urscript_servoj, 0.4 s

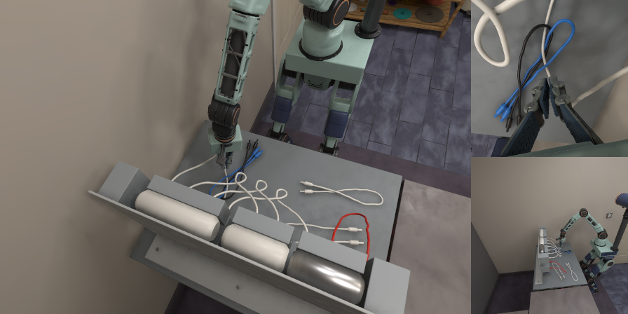R joints 22 39 7 106 -22 30 148, 519 -172 91, 9 -14 -99, 55 -82 17, 4. Torso joints 357. Base. Camera 858 149 948, -38 -30 -87, -40 90 -14
servoj([0.3787, 0.6744, 0.1240, 1.8500, -0.3765, 0.5220, 2.5863])
rq_move(248)
set_torso([0.357])
set_base([0.000, 0.000, 0.0000])

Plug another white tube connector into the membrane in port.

servoj([0.3757, 0.6819, 0.1221, 1.8540, -0.3920, 0.5081, 2.6006])
rq_move(242)
set_base([0.000, 0.000, 0.0001])
